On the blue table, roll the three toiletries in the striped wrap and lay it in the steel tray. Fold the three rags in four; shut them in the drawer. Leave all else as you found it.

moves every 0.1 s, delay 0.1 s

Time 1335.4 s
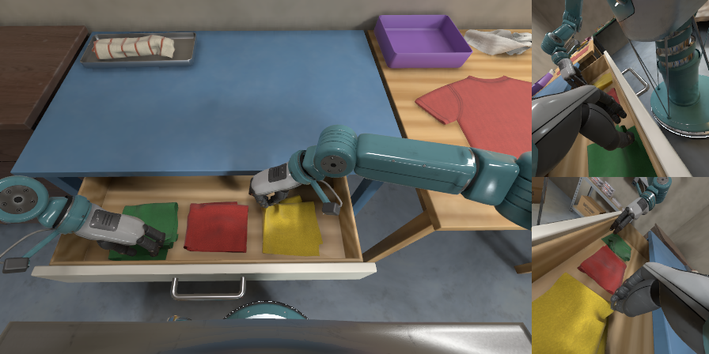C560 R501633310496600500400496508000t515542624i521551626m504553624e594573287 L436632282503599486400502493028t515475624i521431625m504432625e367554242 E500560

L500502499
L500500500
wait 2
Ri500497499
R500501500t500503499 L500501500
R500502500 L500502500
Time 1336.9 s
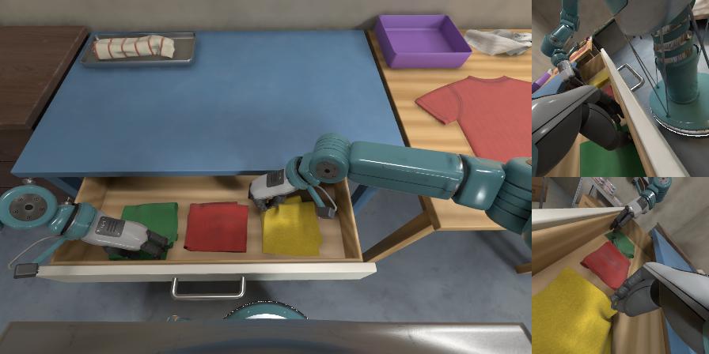C560 R501638311497600500400497507000t514543624i522551626m504553624e591576286 L436637282504599487400503493028t515475624i521431625m504432625e368557242 E500560

R500506501i498490496 L499505500501500499500
R499506500 L499506500
R499506500 L500506499
R500505501 L500505499
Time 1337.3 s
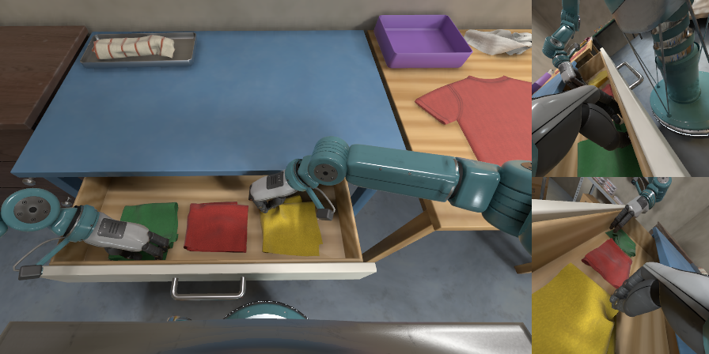C560 R500641311496600500400496507000t514544623i522549625m504552624e591577286 L435639282505599488400504493028t515475624i521431625m504432625e368558242 E500560

R500504501 L500504500
R500503500 L500503500
R500502500
R500501500
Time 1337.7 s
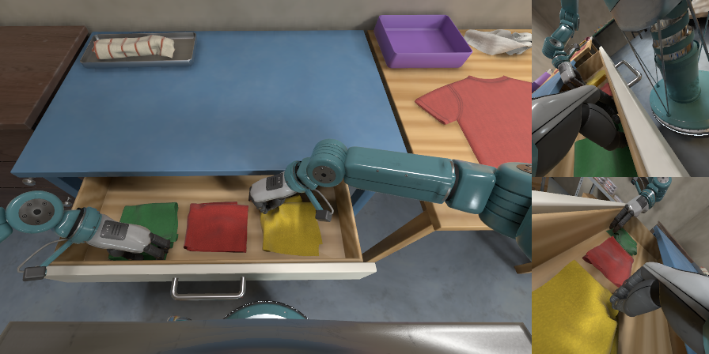C560 R500643311497600500400497507000t513544623i522549625m504552624e590577285 L435641282505599488400504493028t515475624i521431625m504432625e369560242 E500560

L500500500
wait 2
R499500500 L500501500501499499500
R498500500
R497501500 L500502500
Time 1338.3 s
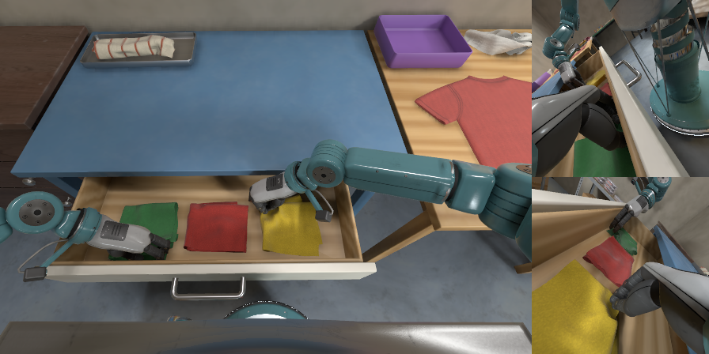C560 R500643311496600500400496507000t513544623i522549625m504552624e590578285 L435641282506599489400505493028t515475624i521431625m504432625e369559241 E500560

R496501500 L500502500
R495501500 L500503500
R496501500 L500503500
R497501500
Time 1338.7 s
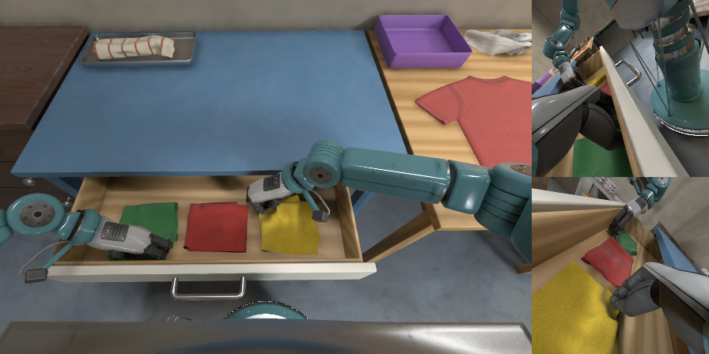C560 R499643311496600500400496507000t513544623i522549625m504552624e589578286 L435642282506599489400505492028t515475624i521431625m504432625e369560241 E500560

R497500500501500500500 L500501500
hold
hold
hold
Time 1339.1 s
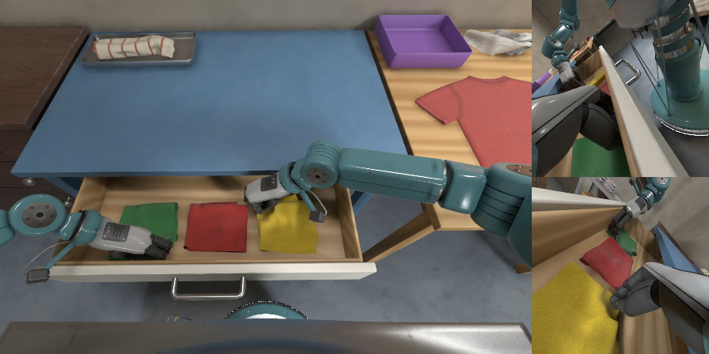C560 R498643311497600501400497507000t513544623i522549625m504552624e588578286 L436642282506599489400505492028t515475624i521431625m504432625e369560241 E500560

hold
R500499500 L499501500
R500497500
R500495500 L500501500
R500493500 L500502500499500500500
R499493500
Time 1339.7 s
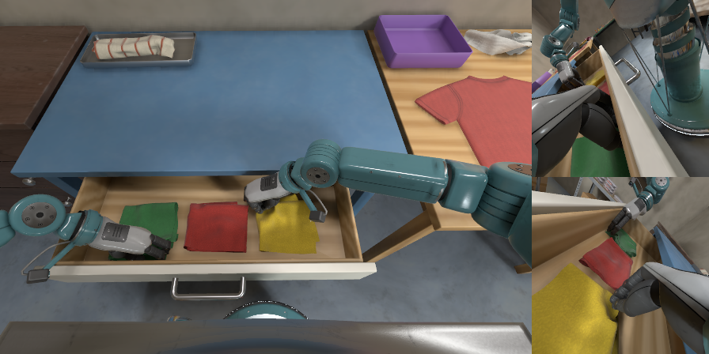C560 R497642311497600501400496507000t513544623i522549625m504552624e588578286 L435643282506599489400505492028t515475624i521431625m504432625e369560241 E500560

R499493499499500500500 L500502500
R499492499
R500492500 L500502500
R500492500 L500502500
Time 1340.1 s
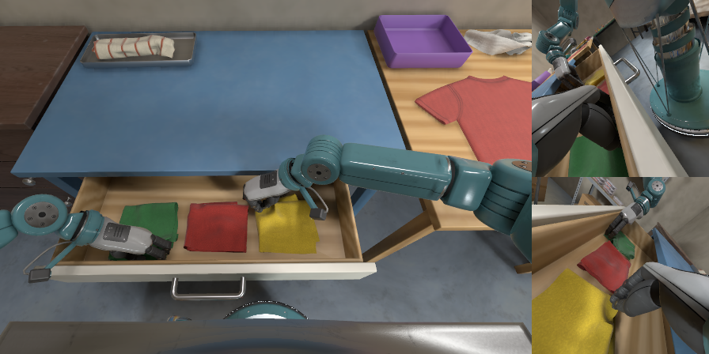C560 R497639311496600500400496507000t513544623i522549625m504552624e589577287 L435644282506599488400505492028t515475624i521431625m504432625e369561241 E500560

R499493499 L500502499
R499495500i498492496
R500496500 L500502499t500499500
hold
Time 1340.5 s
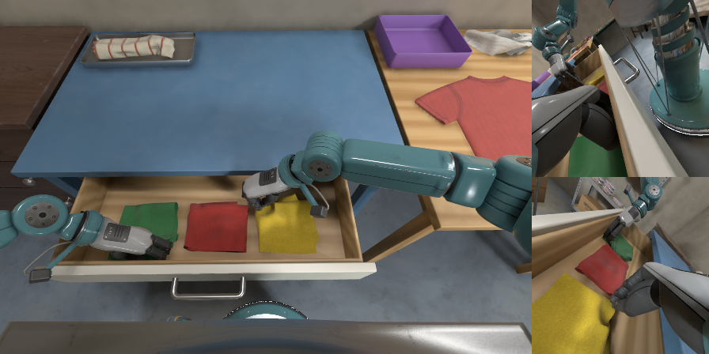C560 R497636311497600500400497507000t513544623i522549625m504552624e589576287 L435644282506599488400505492028t515475624i521431625m504432625e369561241 E500560

R500499500t503504499i500496499m500500501
Rt502501500i500498500m500501501
hold
Ri500497499 Lt500500501
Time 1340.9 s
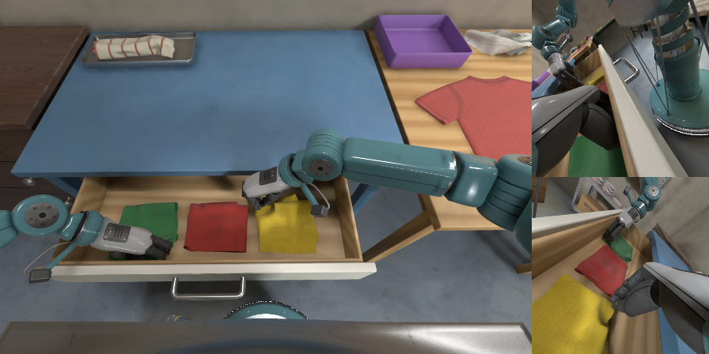C560 R497635311497600500400497507000t513543624i521551626m504553625e589576287 L435644282506599488400505492028t515475624i521431625m504432625e369561241 E500560

hold
Ri500498499 Lt500498500i500502500m500502500
Lt500494500i500504500m500505500
Li500504500
Rt501503499i500501500 L501502500t500494500i500504500m500505500
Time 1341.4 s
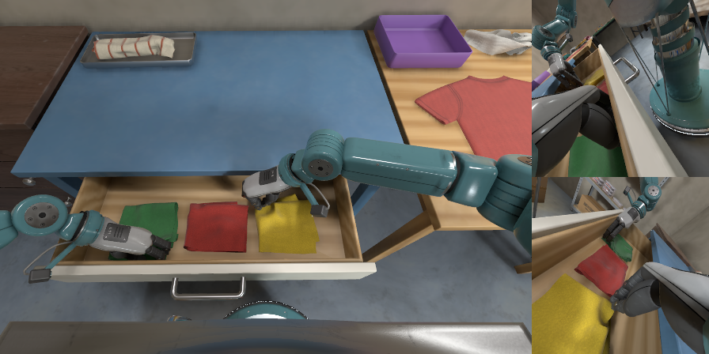C560 R497635311496600500400496507000t513542624i521549625m504553625e589576287 L435644282506599488400505492025t515473625i521433625m504434625e369561241 E500560

Lt500494500i500504500m500505500
Rt502503499 Lt500495500i500505500m500505500
Lt500495500i500505500m500505500
Rt502503499i501501500 Lt500494500i500505500m500505500
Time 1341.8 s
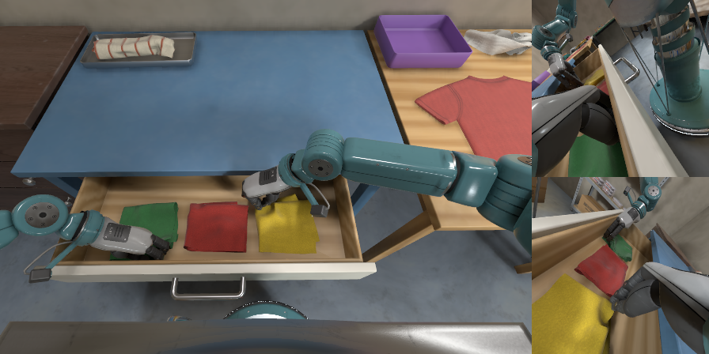C560 R497635311496600500400496507000t513542624i521549625m504553625e589576287 L435644282506599488400505492012t515467625i521438625m504440625e369561242 E500560

Lt500494500i500505500m500505500
Lt500494499i500505500m500505500
Lt499493500i500505500m500505500
Lt499493500i500505500m500505500
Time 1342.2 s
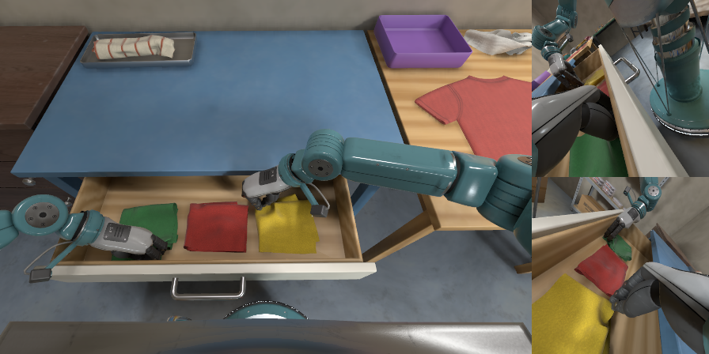C560 R497635311496600500400496507000t513542624i522549625m504553625e589576287 L435644282506599488400505492001t516461625i521445626m504446625e369561242 E500560

Rt501503499 Li500506499m500505500
Lt500497499i500506499m500501500
Lt500489497i499504499m500503499
L499502499t501483494i499507497m501504497
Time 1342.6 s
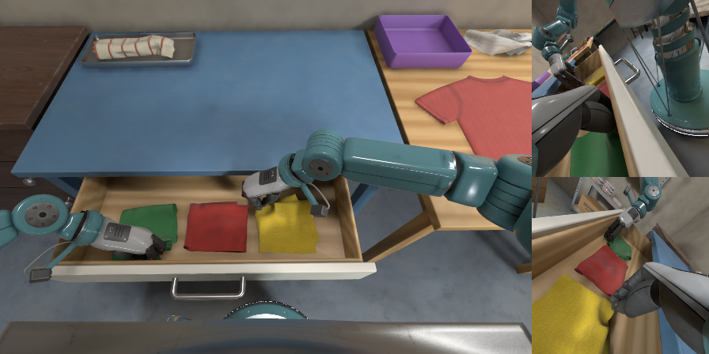C560 R497635311496600500400496507000t513542624i522549625m504553625e589576287 L435643282506599488400505492000t515460626i522449626m504449626e369561242 E500560

Lt501477492i499510495m501507497
Ri500502500 Lt502477492i499511495
hold
Li498510496
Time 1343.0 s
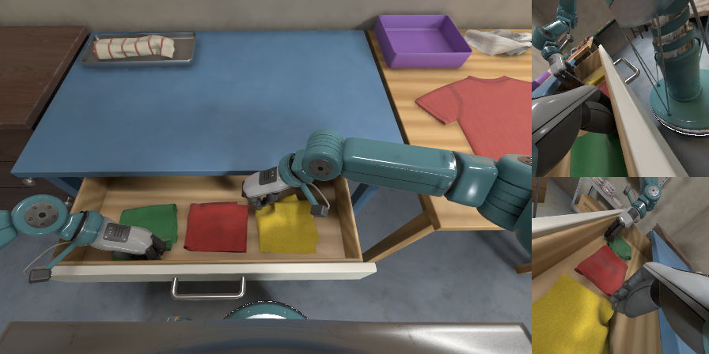C560 R497635311496600500400496507000t513542624i522549625m504553625e589576287 L435644282506599488400505492000t515458626i522450625m504448626e369561241 E500560

Rt501502498
L501502500
hold
Rt501503499
